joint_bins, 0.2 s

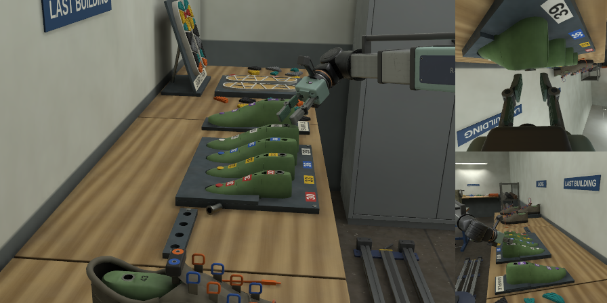R joints 59 81 97 97 57 -101 75, 514 -398 107, 56 67 -50, -75 66 4, 32. Torso joints 682. Camera 547 1041 517, 8 -94 -34, -100 -9 2

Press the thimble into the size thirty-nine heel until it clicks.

120 139 126 126 100 130 129 0 128
